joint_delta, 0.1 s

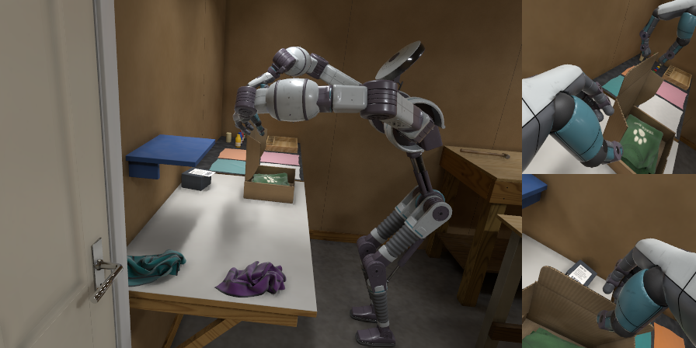R joints 142 22 -97 94 79 -81 75, 775 66 1256, 0 0 -100, 100 -3 0, 30, tips 21 33 153, 29 83 155, 6 84 155. L joints -33 125 51 75 -14 69 154, 752 319 1196, -45 -54 -71, -77 64 0, 47, tips 21 -24 153, 30 -92 154, 6 -92 155. Torso joints 451. Base. Camera 645 1820 1509, 4 -95 -32, -100 -7 7

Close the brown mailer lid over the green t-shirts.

R496502495507494506507499t500500500i500499500m500500500 L496504501490502504496499t500500500i500501500m500501500 B500500500
